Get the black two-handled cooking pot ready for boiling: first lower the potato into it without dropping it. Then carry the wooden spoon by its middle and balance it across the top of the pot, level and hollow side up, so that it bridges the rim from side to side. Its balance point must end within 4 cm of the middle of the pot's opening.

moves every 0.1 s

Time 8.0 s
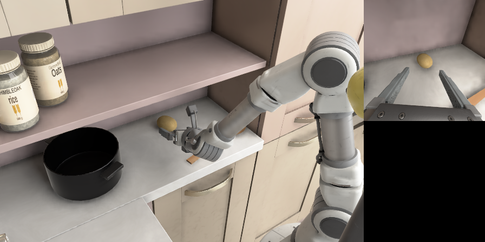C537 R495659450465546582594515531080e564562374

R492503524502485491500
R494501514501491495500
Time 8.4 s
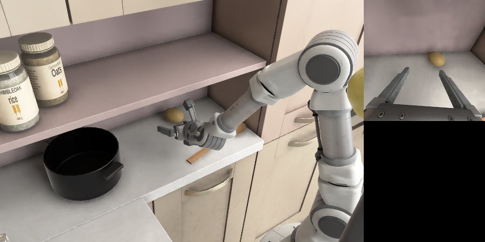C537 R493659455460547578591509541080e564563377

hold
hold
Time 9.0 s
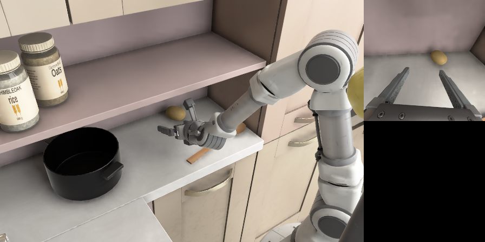C537 R493659456460547578591509541080e564563377

R508500521499501493500
R510501527498501492500
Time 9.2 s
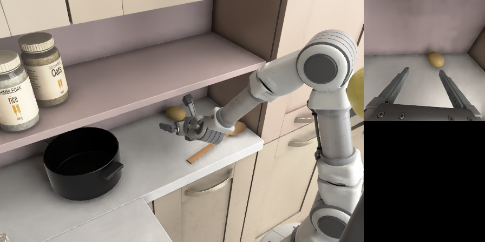C537 R495659461463550578591504541080e564563378

R510501530499499493500
R508504531499498494500
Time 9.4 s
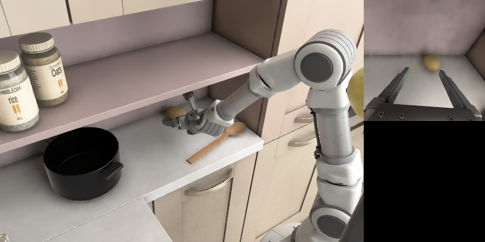C537 R497660467465552578591500541080e564563380

R505506530500497496500e491505513
R499507529501495499500
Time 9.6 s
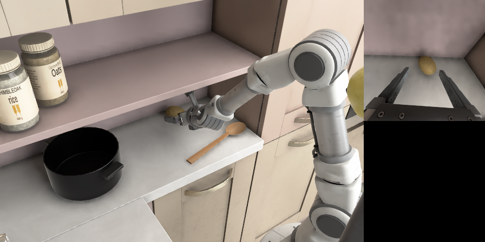C537 R498661473464553577590498543080e563564382

R495509528502494502500
R492510525502495503500
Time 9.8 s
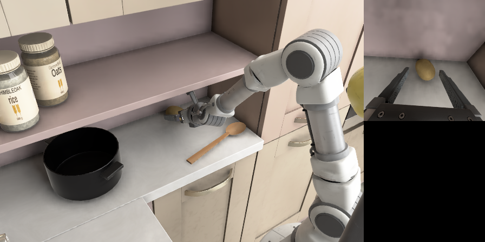C537 R497663479461552576588498547080e561566387

R491510520501496503500
R492509514501497502500
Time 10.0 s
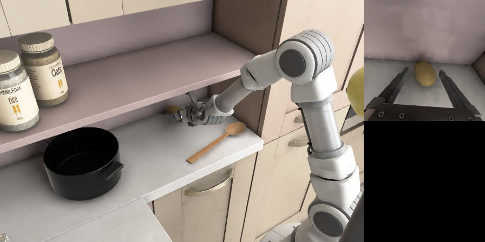C537 R495665483458551575587499549080e560568392

R495507509
R497504504500499501500
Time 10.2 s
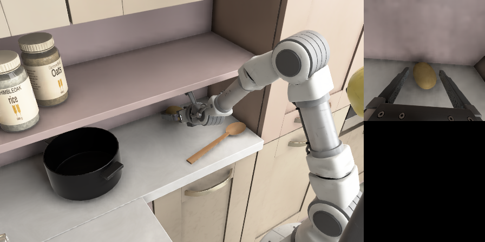C537 R495666484457550575587500550080e559569395

hold
hold
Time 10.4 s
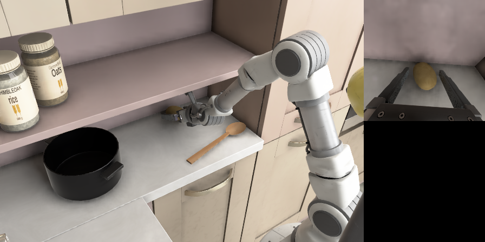C537 R494666484456550575586500550080e559569395

R500500500500500500495
R500500500
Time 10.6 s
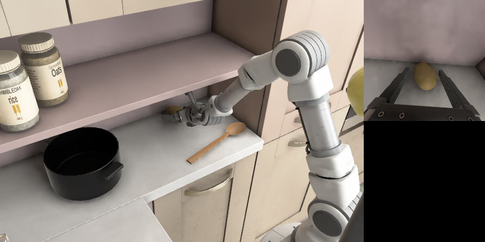C537 R494666484456550575586500550075e559569395

R500500500500500500495
R500500500500500500495
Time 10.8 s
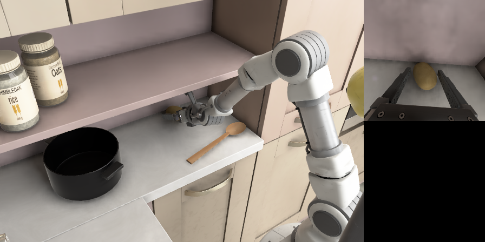C537 R494666484456550575586500550070e559569395

R500500500500500500495
R500500500500500500495
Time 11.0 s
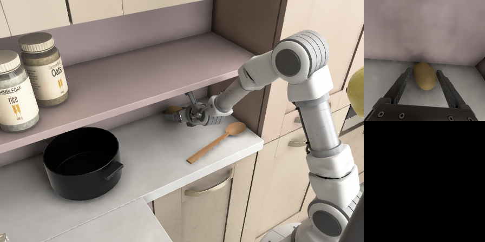C537 R494666484456550575586500550065e559569395

R500500500500500500495
R500500500500500500495
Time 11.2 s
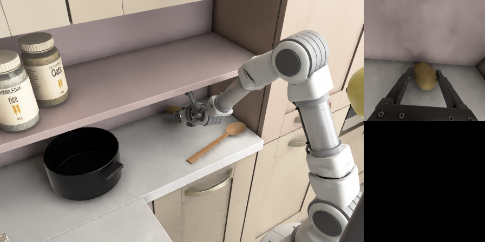C537 R494666484456550575586500550060e559569395

R500500500500500500495
R500500500500500500495
hold
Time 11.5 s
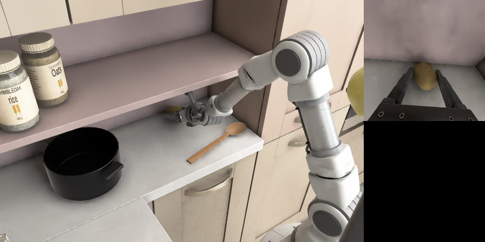C537 R494666484456550575586500550059e559569395

R500500500500500500495
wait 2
R501491496502500499500
R503481490505500497500
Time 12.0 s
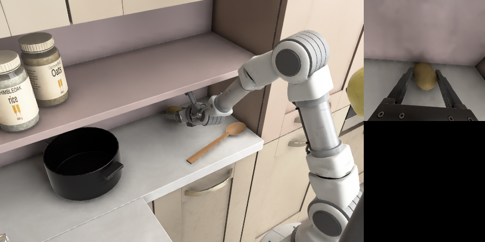C537 R494666484457550575586500550059e559569394

R502474482509501495500
R501474475512501493500
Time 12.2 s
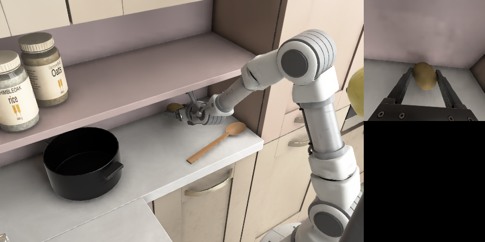C537 R495660481458547578586494550059e560567389

R497477469515500491500
R495481466517499489500
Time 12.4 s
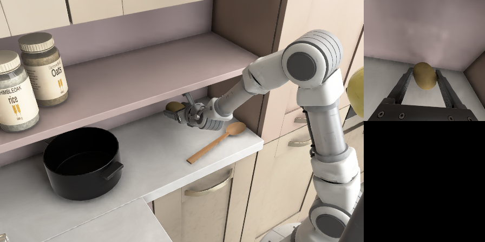C537 R494655475461541582586484549059e560565384

R492485464517499489500
R490486463517499489500
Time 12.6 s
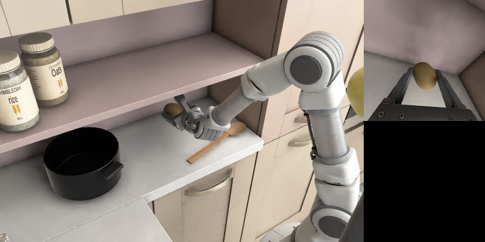C537 R493653470463536585584474547059e559565380

R488484462517498489500
R485482461516497488500
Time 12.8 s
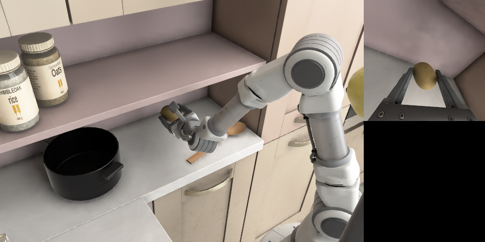C537 R491649460465527590580460544059e558564377

R481479461516496487500
R477476461515496487500
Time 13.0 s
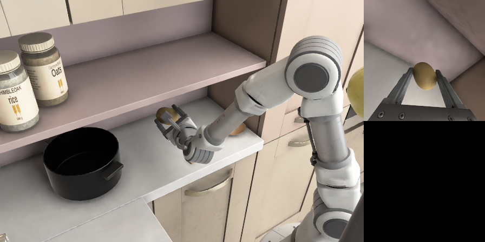C537 R487645452465521591575448541059e557564374

R472473460514495486500
R468472461513495486500
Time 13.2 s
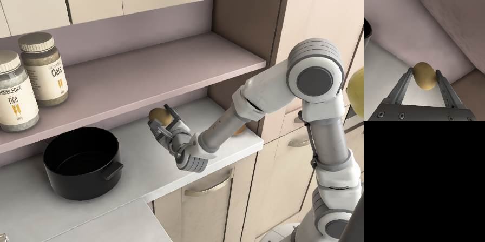C537 R482640444463515592568437538059e557564371

R464474465512496486500
R462478469510496487500
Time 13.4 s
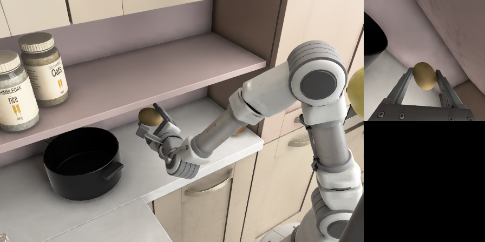C537 R475635437462511592561428534059e555565368

R466484476507497489500
R472490484505498492500
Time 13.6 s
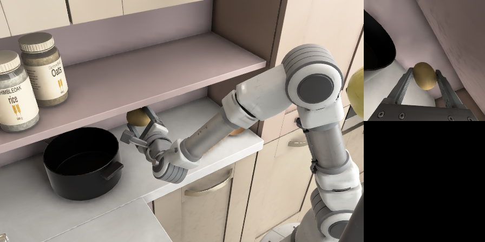C537 R468631432461510592554422531059e553565367

R483496491502499495500
hold
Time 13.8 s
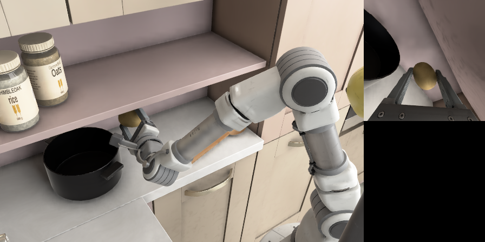C537 R463630430461510591550419530059e551566367

R500499500500499500500
hold
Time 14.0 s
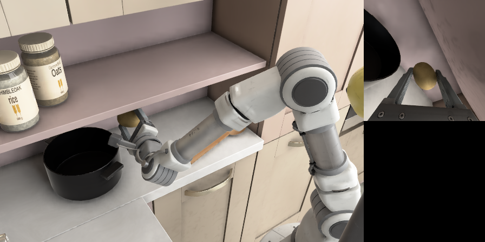C537 R463630430460510591550419530059e551566367

hold
hold
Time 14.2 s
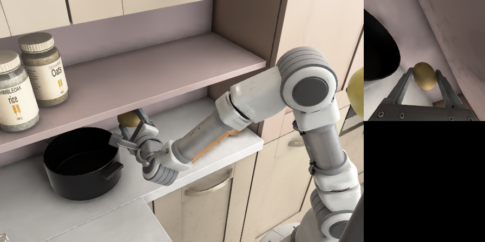C537 R463630430460510591550419531059e551566367

R492498496502500498500
R482496492504500495500
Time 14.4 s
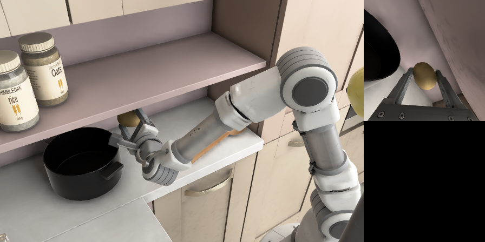C537 R463630430460509591549418530059e551566367

R471497488505499491500
R465499489505499489500
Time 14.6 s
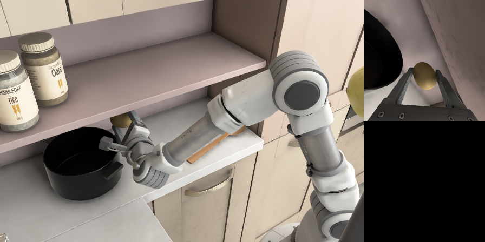C537 R457629427460509591544415527059e547568366

R461503493503500489500
R459508497500501489500
